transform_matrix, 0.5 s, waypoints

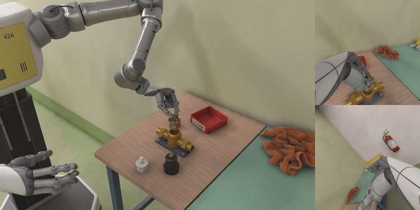R 676 -86 1130, -2 98 -18, 99 4 11, 104, tips 9 -10 133, 25 112 135, 7 113 135, -11 113 131. L 556 424 951, 62 -5 -78, -7 -100 0, 0, tips 17 -39 133, 17 -62 134, 7 -48 69, -11 -45 61. Base. Camera 1276 -284 1665, -63 55 -55, 67 74 -3
right matrix: -0.116 0.993 -0.017 0.676 0.179 0.038 0.983 -0.086 0.977 0.111 -0.183 1.130; gripper: 0.104; thumb: 0.009 -0.010 0.133; index: 0.025 0.112 0.135; middle: 0.007 0.113 0.135; ring: -0.011 0.113 0.131
left matrix: 0.778 -0.073 0.624 0.556 -0.056 -0.997 -0.048 0.424 0.626 0.002 -0.780 0.951; gripper: 0.000; thumb: 0.017 -0.039 0.133; index: 0.017 -0.062 0.134; middle: 0.007 -0.048 0.069; ring: -0.011 -0.045 0.061
base: 0.000 0.000 0.000

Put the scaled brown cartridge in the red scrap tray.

right matrix: -0.117 0.993 -0.017 0.677 0.179 0.038 0.983 -0.086 0.977 0.112 -0.182 1.129
left matrix: 0.779 -0.074 0.623 0.556 -0.056 -0.997 -0.049 0.423 0.625 0.003 -0.781 0.951; thumb: 0.021 -0.075 0.115; index: 0.025 -0.027 0.114; middle: 0.007 -0.049 0.067; ring: -0.011 -0.047 0.060
